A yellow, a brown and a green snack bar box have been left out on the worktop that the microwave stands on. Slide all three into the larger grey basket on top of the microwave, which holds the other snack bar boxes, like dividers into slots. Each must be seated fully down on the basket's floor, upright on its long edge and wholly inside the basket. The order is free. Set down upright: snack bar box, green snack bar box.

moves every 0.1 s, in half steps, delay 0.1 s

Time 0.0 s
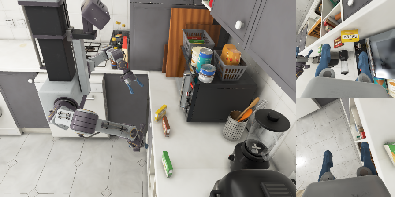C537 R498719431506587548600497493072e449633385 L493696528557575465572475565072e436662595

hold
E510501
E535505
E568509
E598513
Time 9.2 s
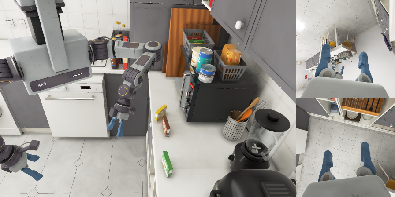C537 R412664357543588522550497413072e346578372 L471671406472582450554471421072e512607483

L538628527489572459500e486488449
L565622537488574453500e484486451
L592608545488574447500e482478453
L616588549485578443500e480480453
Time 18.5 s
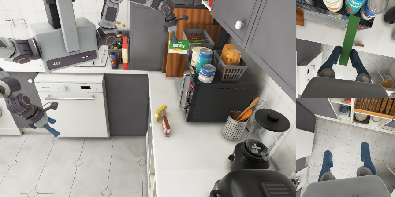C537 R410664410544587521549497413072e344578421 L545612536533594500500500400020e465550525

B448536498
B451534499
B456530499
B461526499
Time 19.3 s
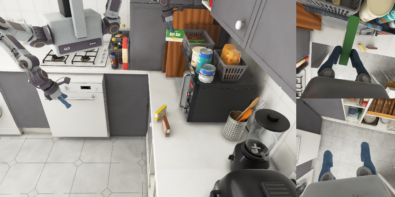C537 R408664453544587521548497412072e343578467 L544612578533594500500500400020e464550570

hold
hold
hold
hold
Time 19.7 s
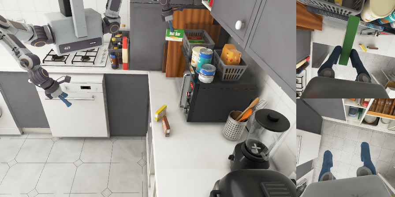C537 R408664454544587521548497412072e343578470 L544612579533594500500500400020e464550573

L504500502
L527498505
L554498513500498498500
L584496520500496496500
L605496524
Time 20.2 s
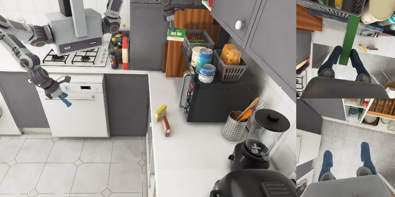C537 R408664454544587521548497412072e343578470 L548612580533595500500500400020e468551574

L621496528499496494500
L627496528499494494500
L621496526
L611496525499496494500
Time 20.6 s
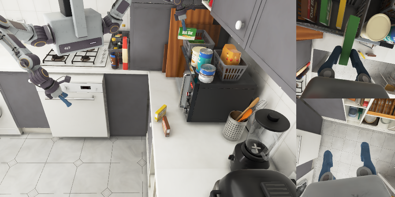C537 R408664454544587521548497412072e343578470 L568611585534594501502500400020e485558582

L591498523499496494500
L568498519
L539500512
L519500506
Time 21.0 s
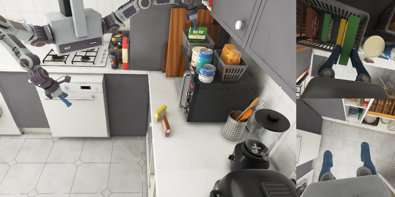C537 R408664454544587521548497412072e343578470 L584611589535594501504500400020e500574589

hold
hold
hold
L506510479
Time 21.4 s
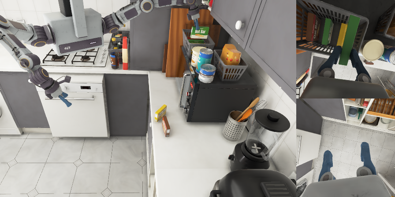C537 R408664454544587521548497412072e343578470 L587611589536593501505500400020e502577590

L510526463502502498500
L515554464
L516580478
L513594493
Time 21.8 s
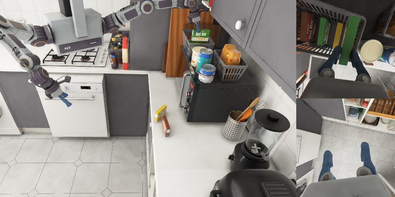C537 R408664454544588521548497412072e343578470 L588615585537593502504501400020e503579588

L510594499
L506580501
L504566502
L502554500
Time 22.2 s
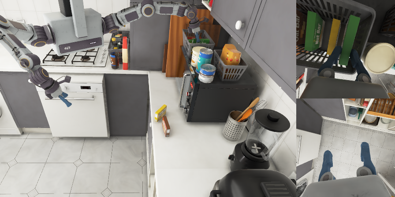C537 R408664454544588521548497412072e343578470 L590631584537593502504501400020e505582585

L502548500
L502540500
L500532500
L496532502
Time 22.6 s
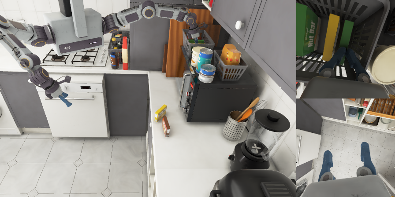C537 R408664454544587521548497412072e343578470 L591638583538593502504500400000e506584584

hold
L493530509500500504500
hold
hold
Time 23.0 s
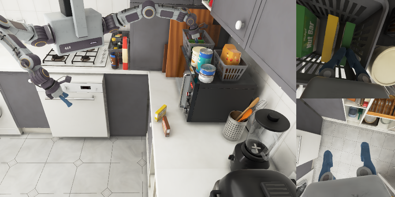C537 R409664454544587521548497412072e343578470 L591639583539592502503500400000e506584584

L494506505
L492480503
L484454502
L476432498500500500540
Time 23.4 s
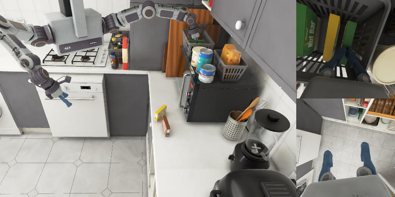C537 R408665454544587521548497412072e343578470 L591638584537593502503500400000e506584585

L447428493500504502540
L420438488500508502540
L398460480500514504540
L385484471501520506540e413416456
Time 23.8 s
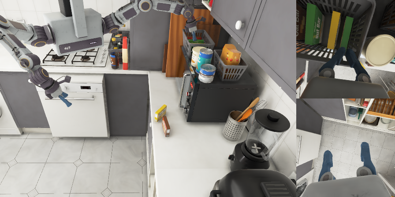C537 R408664454544587521548497412072e343578470 L583627582537593501501500400005e498572583

L380500466499526506540e415434454
L380506462499526506536e418446458
L388506463499526506500
L400506466501524506500
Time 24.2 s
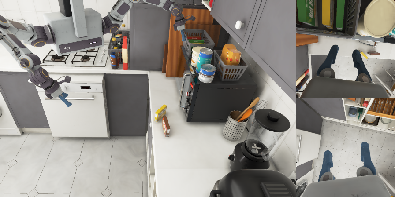C537 R408664454544588521548497412072e343578470 L563626577535593495487500401040e483559575

L419506474501520506500
L438504480501514506500
L463502488
hold
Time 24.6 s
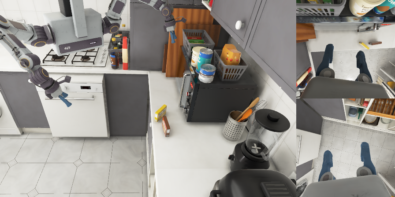C537 R408664454544588521548497412072e343578470 L548627571532594491475500403058e472554570

L496500498500502502500
hold
hold
B501499500
B508495500
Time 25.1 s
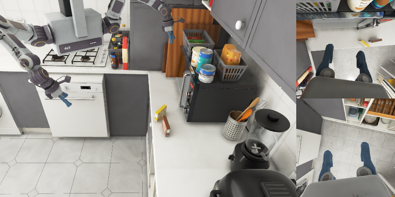C537 R408664454544587521548497412072e343578470 L546627570531595491473499404058e471553570

B520487500
L500500498 B533478500
B541473499
B544471499
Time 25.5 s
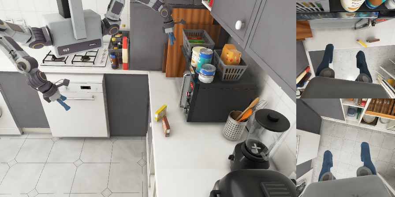C537 R408664445544587521548497412072e343578460 L546627561531595491473499404058e471553561

B540473499
B532479500
B519487500
hold
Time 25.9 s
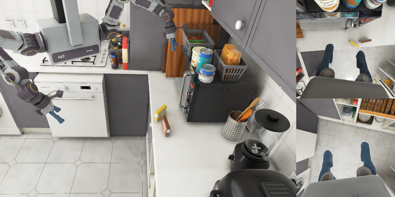C537 R409664424544588521548497412072e343578440 L547627540531595491473499404058e472553540

hold
hold
hold
hold
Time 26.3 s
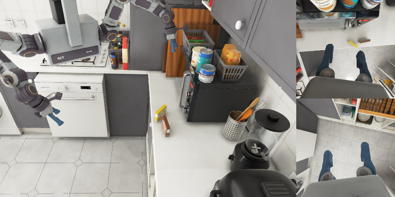C537 R409664422544587521548497412072e343578438 L547627538531595491473499404058e472553538

hold
L499520486500508500500
L495544472500518500500
L492570459500530498500
L491584449498536498500
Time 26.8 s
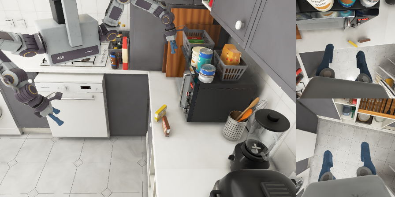C537 R409664422544587521548497412072e343578438 L546630536530595489469499405058e473554537

L488594443498540498500
L488596441498542498500
L488598441498542498500
L488600439498542498500
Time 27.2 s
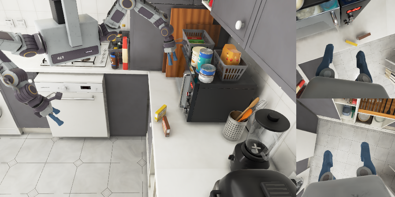C537 R409664422544588521548497412072e343578438 L545645527528594482448499415058e479560532

L488600439498542498500
L488598439498544498500
L488598439498544496500
L488600439496542496500
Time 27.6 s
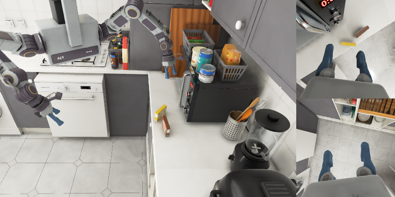C537 R409664422544588521548497412072e343578438 L543663516523594475428499431058e488569527

L488600439496542498500
L488600439498542498500
L488598439498542498500
L486598441498542498500
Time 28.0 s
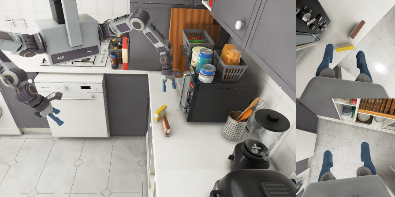C537 R409664422544588521548497412072e343578438 L541681505516594469412499452058e495583522

L488598441498542496500
L488598443498540496500
L493592448498530498500
L496584458498520498500
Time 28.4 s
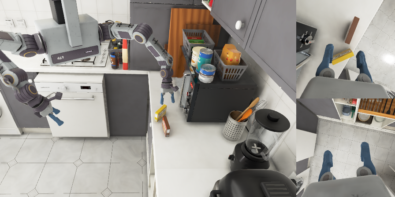C537 R409664422544588521548497412072e343578438 L539698495509593465403500475058e499600519

L501568468
L502554476
L503532486
hold
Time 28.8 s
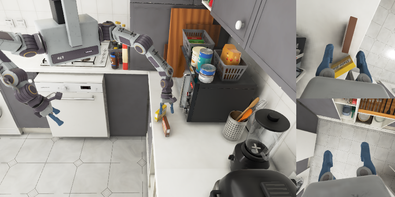C537 R409664422544588521548497412072e343578438 L539711489506593464401500484058e500614519

hold
hold
hold
L499522490
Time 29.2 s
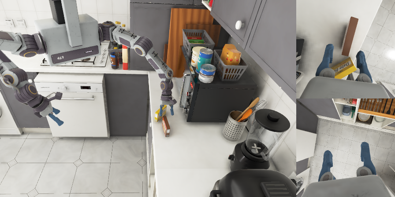C537 R409664422544587521548497412072e343578438 L539713488506593463401500484058e500616519

L496542482
L494552479
L496546482
L499528488498500500500
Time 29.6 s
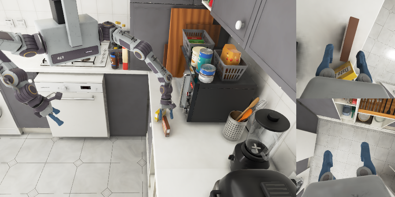C537 R409664422544588521548497412072e343578438 L539720485506593463401500484058e499622520

L499514494
hold
L500502500500500500460
L500500500500500500460
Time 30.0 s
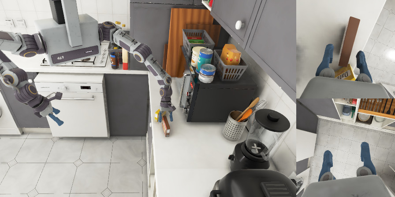C537 R409664422544587521548497412072e343578438 L538722484506593463401500484058e499627521

L500500500500500500460
hold
L500500500500500500460
L500500500500500500460
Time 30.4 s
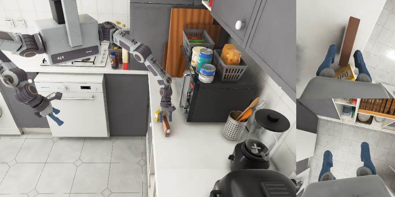C537 R409664422544587521548497412072e343578438 L538723484506593463401500484039e499627521

L500500500500500500465
hold
hold
hold
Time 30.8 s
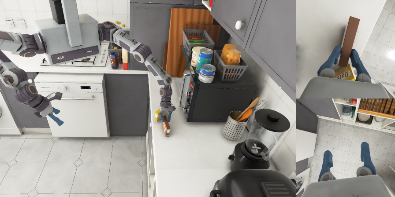C537 R409664422544587521548497412072e343578438 L538723484506593463401500484021e499627521

hold
hold
L500474500
L500446500
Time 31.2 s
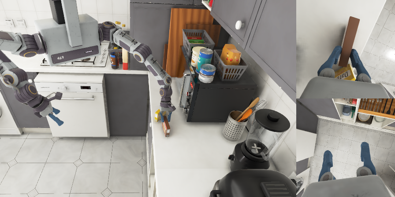C537 R409664422544587521548497412072e343578438 L538722484506593463401500484020e499627521

L500414504500498500500
L499396512502494502500
L499388532502484502500
L499388550502472502500
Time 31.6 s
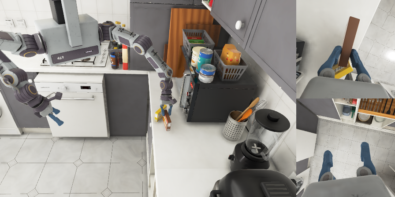C537 R409664422544587521548497412072e343578438 L538708485507593463402500482020e499613518

L497392569502464502500e478382504
L496394577502460504500e473386513
L496396581502458504500e472394521
L496396581500456502500e469398527
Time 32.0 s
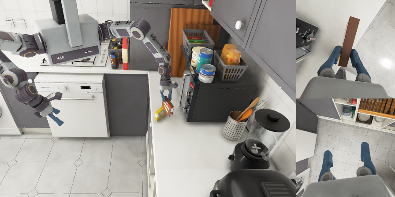C537 R409664422544587521548497412072e343578438 L538688497514593466408500461020e495592518

L498398581500456502500
L500398578502456502500
L504398576502456504500
L505398574502456504500
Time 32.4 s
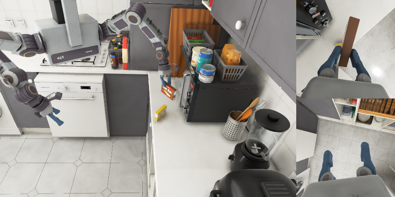C537 R409664422544587521548497412072e343578438 L537670511522593471421499439020e489574523

L509398571502454502500
L511398569502454502500
L515400565502454502500
L518400562500456502500
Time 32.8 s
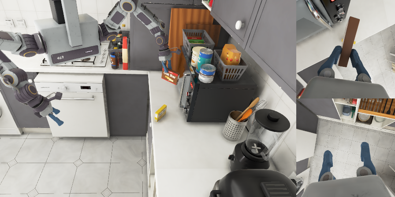C537 R409664422544587521548497412072e343578438 L539652523528594479441499420020e480561529

L520400560500456502500
L520400560502454502500
L520400558502454502500
L520402558502454502500
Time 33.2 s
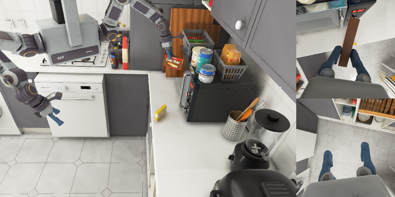C537 R409664422544587521548497412072e343578438 L542635534531594487464499407020e472554535

L520404556502456502500
L519410552502460502500
L515424545500466500500
L512442535500474500500
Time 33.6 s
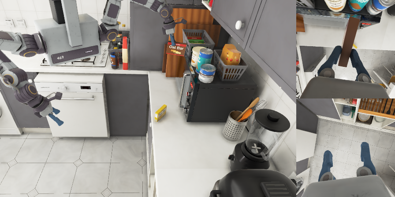C537 R409664422544587521548497412072e343578438 L545618543533594496489500401020e467550540

L506466521500484500500
hold
hold
hold
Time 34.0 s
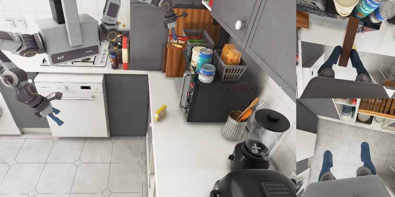C537 R409664422544587521548497412072e343578438 L546612547533594499498499400020e466549543

B499501500
B493505500
B482512500
L500500502 B470519501
B460526501
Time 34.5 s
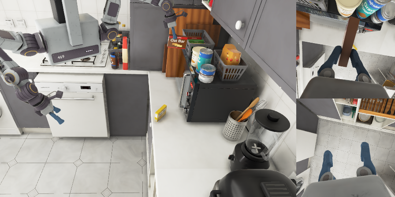C537 R409664426544588521548497412072e343578442 L546612551533594499498500400020e465549547

B454530501
B451531500
B453530500
B460526501
